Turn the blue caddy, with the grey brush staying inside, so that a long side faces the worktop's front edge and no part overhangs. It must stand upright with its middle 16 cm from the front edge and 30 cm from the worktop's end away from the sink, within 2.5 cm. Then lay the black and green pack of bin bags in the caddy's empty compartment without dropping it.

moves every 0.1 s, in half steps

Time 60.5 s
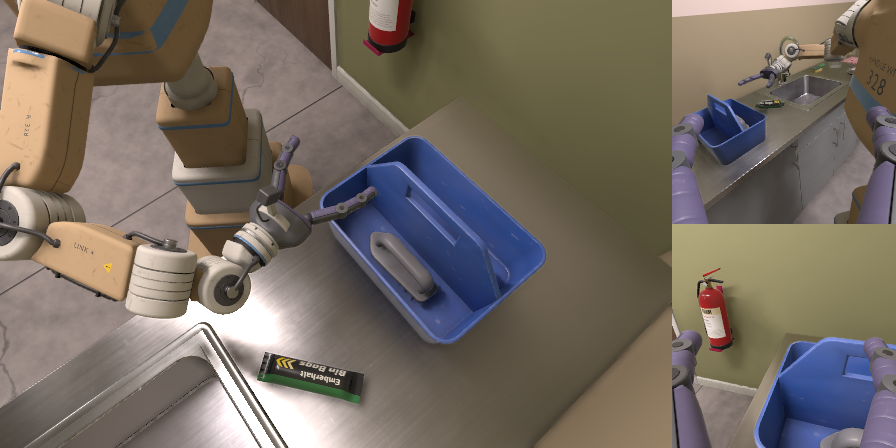C563 R495629337562507578578504438126t500426646i500574647e399613309 L479590473487507401401506513126t500575646i500426647e446614567

R496496502 L496498502
R496492502 L496494502
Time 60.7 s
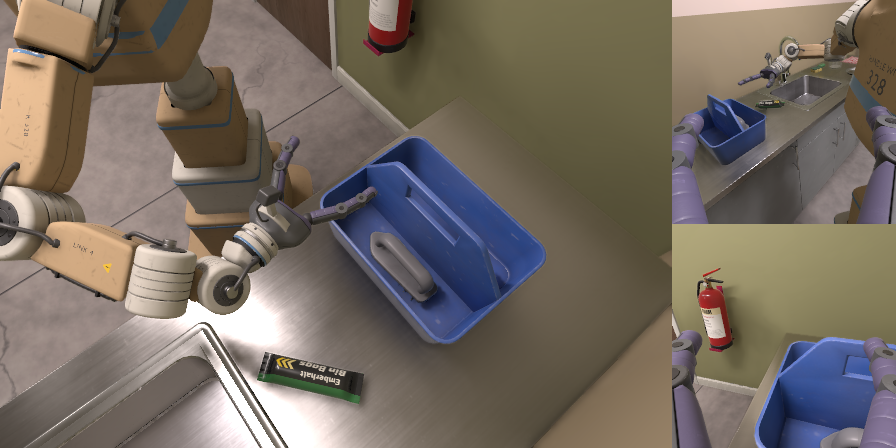C563 R494629337562507578578504438126t500426646i500574647e399613309 L479590473487507401401506514126t500575646i500426647e446614567

R497480504e509496505 L497480504e503484496
R499464503e512484507 L497464504e503468496
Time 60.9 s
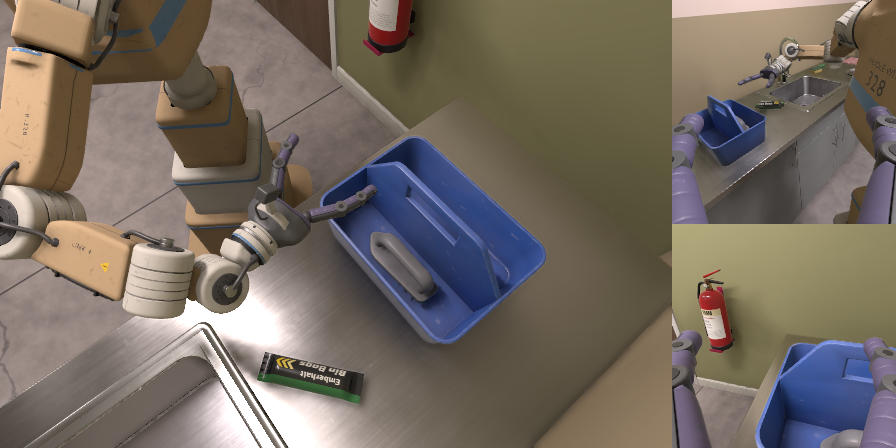C563 R495627337562507578578504438126t500426646i500574647e399613309 L479587473487507401401506513126t500575646i500426647e446613567

R499450503e514474507 L497452504e503458496
R496442502e511472506 L496444502e507454497
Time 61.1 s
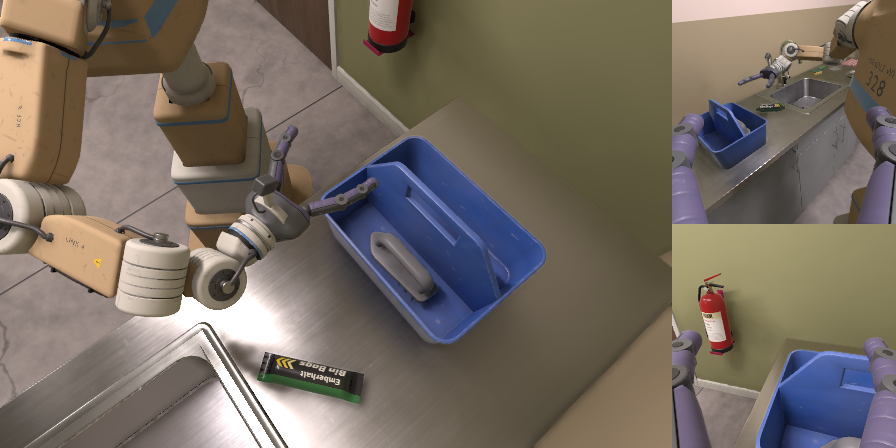C563 R495622337562507578578504438126t500426646i500574647e401611310 L479582473487507401401506513126t500575646i500426647e446609566

R496446502e511468504 L496446502e505454497
R496452502e508466503 L496454502e503458496
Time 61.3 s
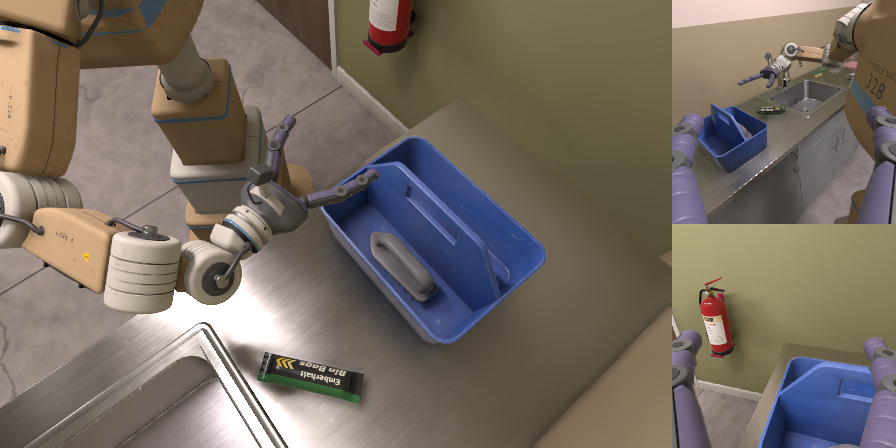C563 R495616337562507578578504438126t500426646i500574647e401607310 L479576473487507401401506513126t500575646i500426647e447604566

R496458502e508466503 L497460504e501462497
R497456504e508466503 L497458504e501460497
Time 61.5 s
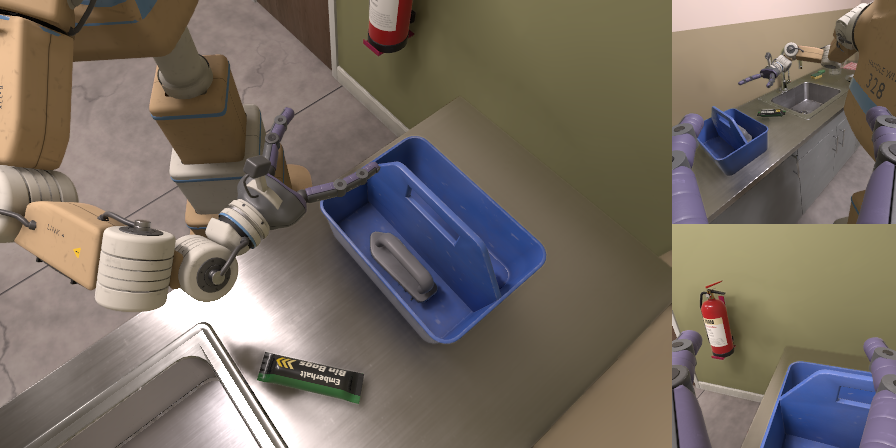C563 R494612337562507578578505438126t500426646i500574647e402604311 L479572473487507401401506513126t500575646i500426647e447600566

R497456504e511466504 L497458504e501458497
R497460504e511466504 L496462502e499460498
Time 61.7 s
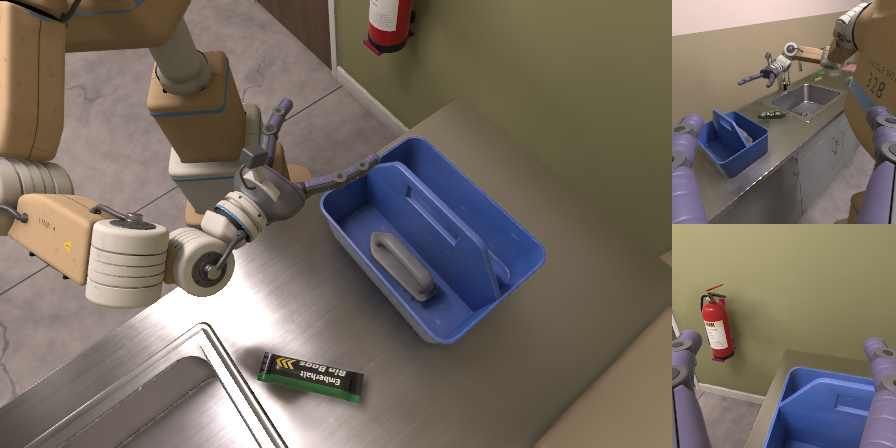C563 R494608337562507578578504438126t500426646i500574647e403600311 L479568473487507401401506513126t500575646i500426647e447595566

R498470501e511468504 L496470502e497466499
Re511486504
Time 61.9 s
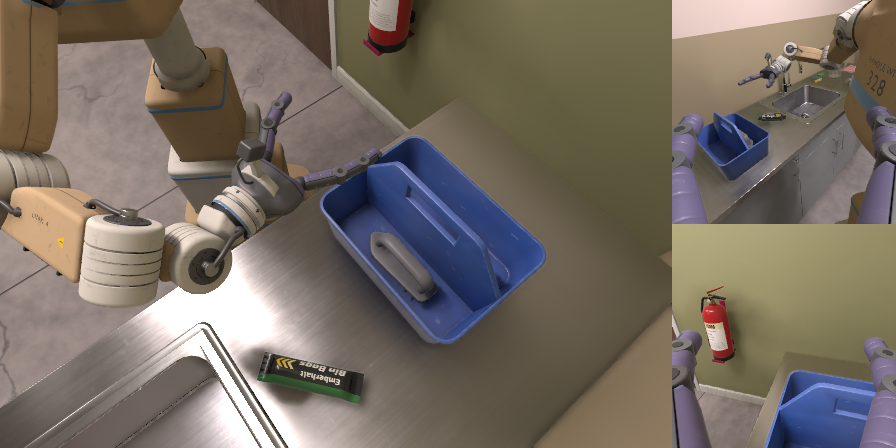C563 R495605337562507578578504438126t500426646i500574647e404597312 L479565473487507401401506513126t500575646i500426647e446591566

R497494504
hold
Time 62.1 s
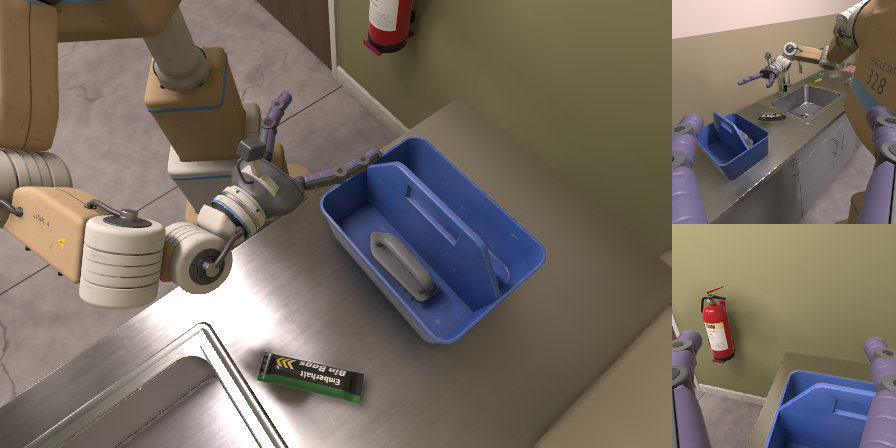C563 R495605337562507578578504438126t500426646i500574647e404597312 L479566473487507401401506513126t500575646i500426647e446591566

hold
R496496502
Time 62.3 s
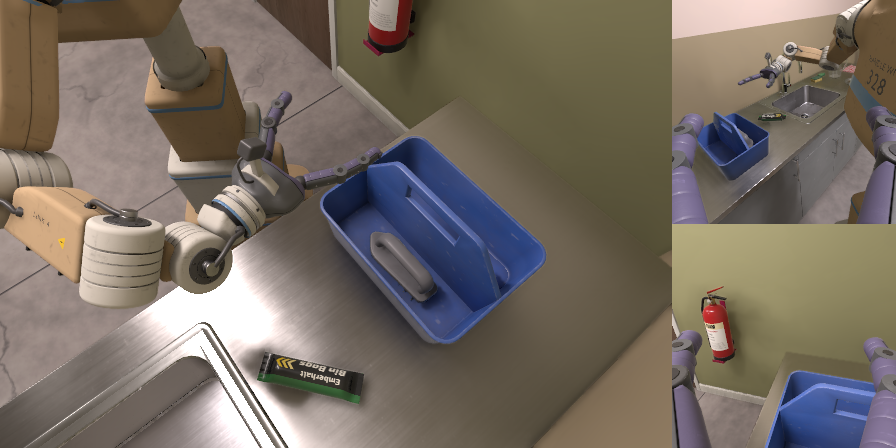C563 R495605337562507578578504438126t500426646i500574647e404597312 L479566473487507401401506513126t500575646i500426647e446591566

hold
R504502500498504501500
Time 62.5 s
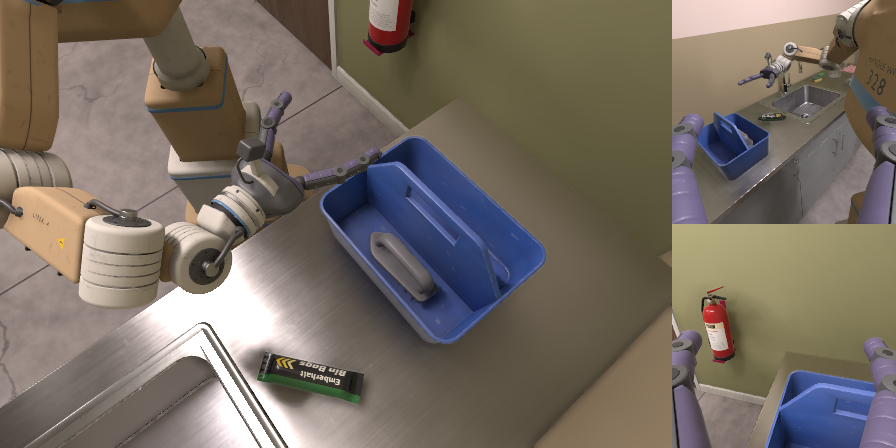C563 R495605337562507578578504438126t500426646i500574647e404597312 L479566473487507401401506513126t500575646i500426647e446591566

R515508499497510504500t500504500i500497500e497506504
R530518499495518509500t500507503i500489504
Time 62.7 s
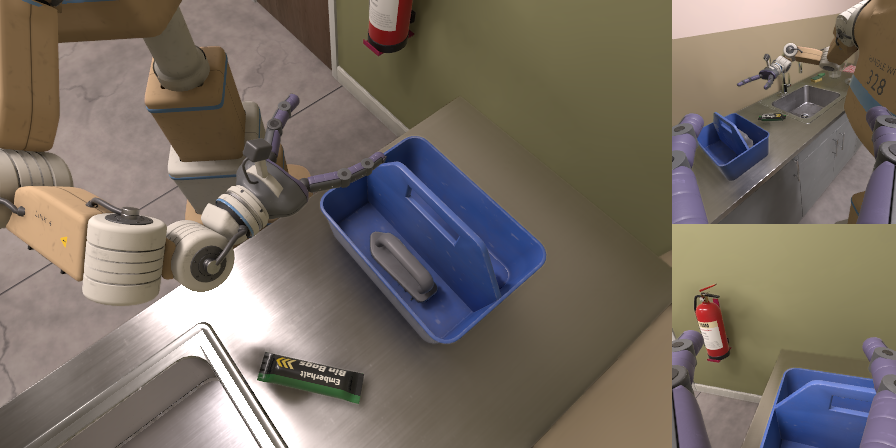C563 R497607336565509575575505434126t500428646i500572647e404598312 L479565473487507401401506513126t500575646i500426647e446591566

R544530499493524514500t500503500i500496500
R558540497491534519500t500503499i500498499
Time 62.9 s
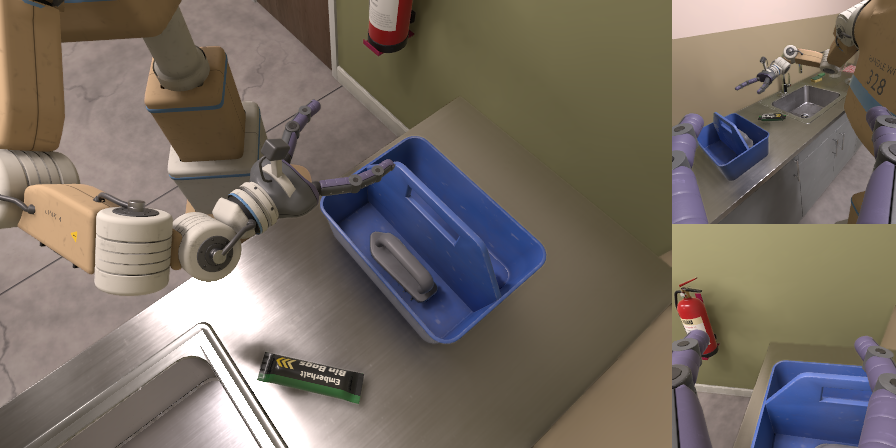C563 R503611336571515569569508428119t500431647i500567648e404600314 L479565473487507401401506513126t500575646i500426647e446591566

R568546495490542522500t500507498i500495498
R569546496490548525500t500503501i500495501
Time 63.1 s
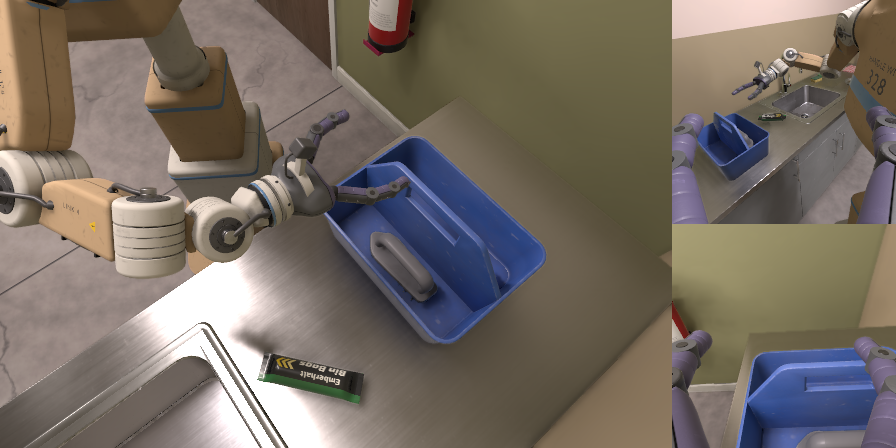C563 R511617335579524556555510417112t500435646i500564647e405604317 L479566473487507401401506513126t500575646i500426647e446591566

R564542499490550525500t500512503i500481503
R555538501490552522500t500507499i500497499
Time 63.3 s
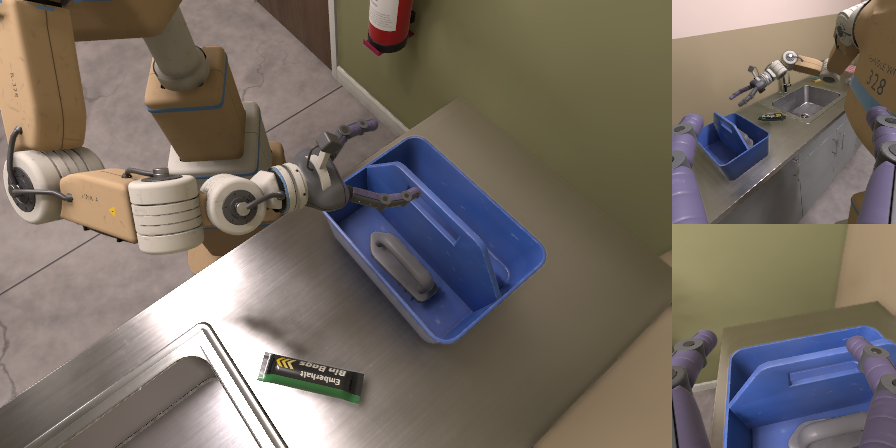C563 R518622334585533541539512409099t500440648i500556649e407609321 L479565473487507401401506513126t500575646i500426647e446591566

R552536502492552521500t500507498i500496498
R546530505494552520500t500504498i500498498
